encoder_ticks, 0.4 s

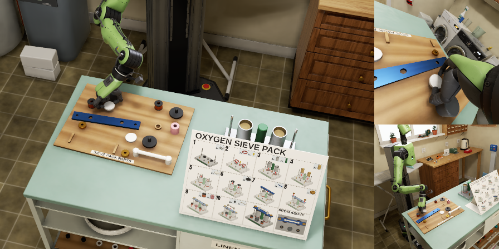R joints 3 37 100 -98 83, 424 -465 24, 0 0 -100, 11 -99 0, 22, tips 16 21 106, 17 72 108, 6 44 68, -10 40 60. Torso joints 757. Base. Camera 1705 -696 1500, -58 25 -78, 35 94 4
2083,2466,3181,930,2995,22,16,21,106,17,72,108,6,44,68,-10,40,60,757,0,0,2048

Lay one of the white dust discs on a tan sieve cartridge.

2148,2475,3206,780,3056,7,16,24,105,17,68,106,6,44,65,-10,41,59,757,0,0,2048
